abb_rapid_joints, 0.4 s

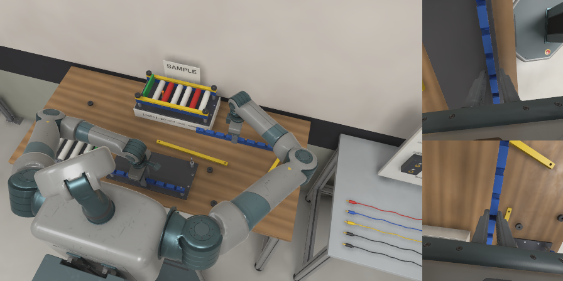R joints 72 36 -85 88 76 -85 -38, 653 -216 936, 0 0 -100, -100 -1 0, 16. L joints 57 33 -94 127 55 -89 6, 387 111 857, 0 0 -100, -100 -1 0, 30. Torso joints 830. Base. Camera -146 -323 2235, 50 13 -86, 28 -96 1
T_ROB_R: MoveAbsJ [72.3,35.7,-84.5,88.5,75.7,-84.7,-37.9], vmax, fine, tool0;
T_ROB_R: g_MoveTo 15.9;
T_ROB_L: MoveAbsJ [57.5,33.5,-94.3,127.3,54.6,-89.3,5.6], vmax, fine, tool0;
T_ROB_L: g_MoveTo 29.9;
Set_torso [829.6];
Set_base [0.0,0.0,0.0];

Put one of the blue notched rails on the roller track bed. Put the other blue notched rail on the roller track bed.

T_ROB_R: MoveAbsJ [72.4,35.7,-84.5,88.5,75.8,-84.8,-37.8], vmax, fine, tool0;
T_ROB_R: g_MoveTo 0.0;
T_ROB_L: MoveAbsJ [58.4,33.6,-93.6,128.6,56.1,-90.4,6.2], vmax, fine, tool0;
